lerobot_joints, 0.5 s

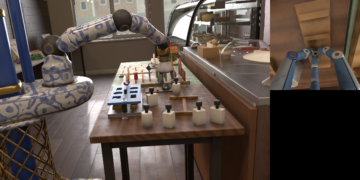R joints -146 -70 -127 75 -58 63 4, 624 -56 23, 0 -1 -100, 92 38 0, 15, tips 0 -15 147, 15 8 147, -13 7 147. Torso joints 550. Base. Camera -132 -1203 411, 42 86 -27, 89 -46 -7
{"j1.pos": -146.0, "j2.pos": -69.7, "j3.pos": -127.4, "j4.pos": 75.2, "j5.pos": -57.7, "j6.pos": 62.6, "j7.pos": 3.8, "grip.pos": 11, "thumb_x.pos": 0.0, "thumb_y.pos": -14.9, "thumb_z.pos": 147.2, "index_x.pos": 14.5, "index_y.pos": 8.4, "index_z.pos": 147.1, "middle_x.pos": -13.3, "middle_y.pos": 7.1, "middle_z.pos": 146.9, "t1.pos": 550.3, "forward.pos": 0.0, "left.pos": 0.0, "turn_left.pos": 0.0}

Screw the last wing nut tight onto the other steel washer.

{"j1.pos": -144.4, "j2.pos": -67.6, "j3.pos": -126.6, "j4.pos": 77.6, "j5.pos": -57.1, "j6.pos": 63.0, "j7.pos": 4.1, "grip.pos": 0, "thumb_x.pos": 0.0, "thumb_y.pos": -5.6, "thumb_z.pos": 143.0, "index_x.pos": 3.6, "index_y.pos": 2.0, "index_z.pos": 141.6, "middle_x.pos": -1.6, "middle_y.pos": 0.9, "middle_z.pos": 140.9, "t1.pos": 550.3, "forward.pos": 0.1, "left.pos": -0.2, "turn_left.pos": 0.0}
